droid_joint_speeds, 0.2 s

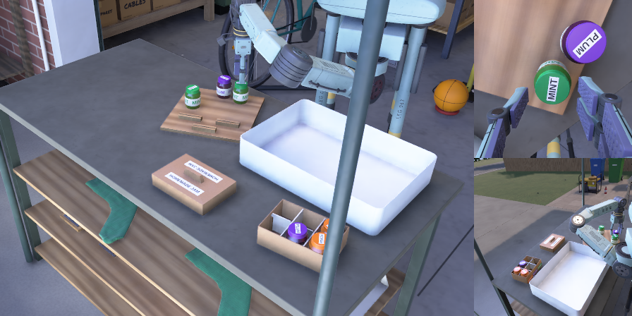R joints 29 113 74 113 62 95 -78, 220 -412 117, 0 0 -100, -92 -38 0, 57. Torso joints 604. Base. Camera 1828 72 957, -78 -24 -58, -31 95 3

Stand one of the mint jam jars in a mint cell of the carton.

[-0.01, -0.03, 0.05, 0.05, 0.04, -0.05, -0.01, 0.52, 0.000, 0.000, 0.000, 0.00]
